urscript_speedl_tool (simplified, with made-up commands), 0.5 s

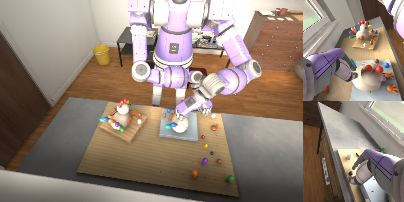R 303 700 591, 0 100 0, 56 0 -83, 14, tips 15 26 124, 15 68 125, 6 43 74, -10 40 66. L 147 589 470, 1 99 12, 93 -6 37, 0, tips 15 -36 124, 16 -58 126, 6 -44 74, -10 -40 66. Base. Camera 728, 0 72 70, 100 0 0

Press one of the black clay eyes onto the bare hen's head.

right: speedl(in_tool([-0.001, 0.000, 0.008, 0.00, 0.00, 0.00]), a=5)
right: rq_move(233)
right: set_thumb([0.000, 0.008, 0.000])
right: set_index([0.000, -0.005, 0.001])
right: set_middle([0.000, -0.001, 0.001])
right: set_ring([0.000, 0.000, 0.002])
left: speedl(in_tool([0.000, 0.000, 0.000, 0.00, 0.00, 0.00]), a=5)
left: rq_move(255)
left: set_thumb([0.000, 0.000, 0.000])
left: set_index([0.000, 0.000, 0.000])
left: set_middle([0.000, 0.000, 0.000])
left: set_ring([0.000, 0.000, 0.000])
set_base([0.000, 0.000, 0.000])
